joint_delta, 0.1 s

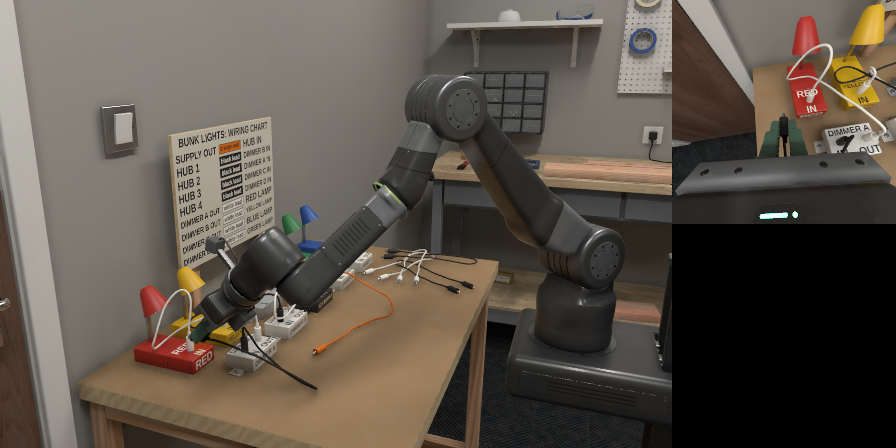R joints -46 55 73 -60 38 -83, 658 407 110, 68 -6 -73, -9 -100 0, 12. Torso joints 425. Base. Camera 81 1183 567, 37 -89 -27, -92 -38 -1

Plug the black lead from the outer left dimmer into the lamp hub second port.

R514482417700628373488 B500500500
